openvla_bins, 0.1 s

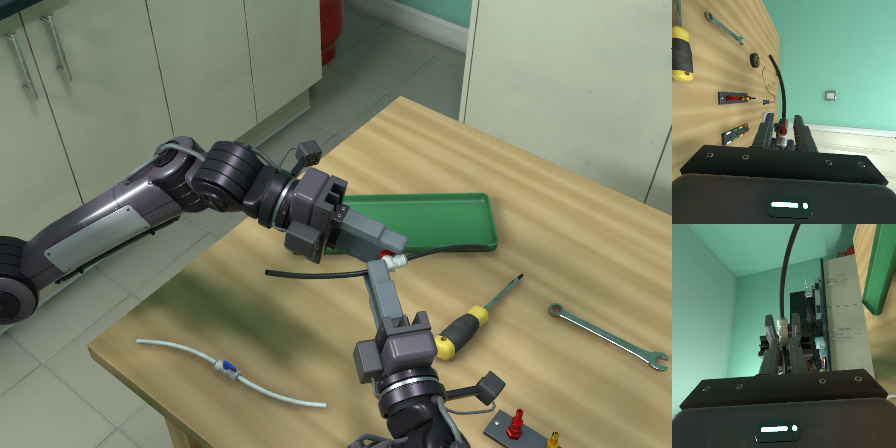R 45 58 860, -23 -83 51, -12 54 83, 13. L 63 31 881, 90 41 -13, 14 -55 -82, 28. Camera 885, -2 -71 -71

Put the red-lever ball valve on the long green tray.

128 128 128 128 128 128 0 129 130 128 128 130 128 64
